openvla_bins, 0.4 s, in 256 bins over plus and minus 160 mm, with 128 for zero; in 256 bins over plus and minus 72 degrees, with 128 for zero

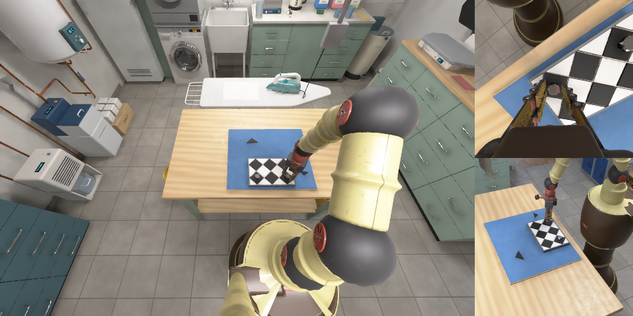R 288 98 945, 0 52 86, -86 -44 26, 36. Base. Camera 1809, 0 -51 -86

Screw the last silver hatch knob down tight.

128 128 128 128 128 128 30 128 128 128
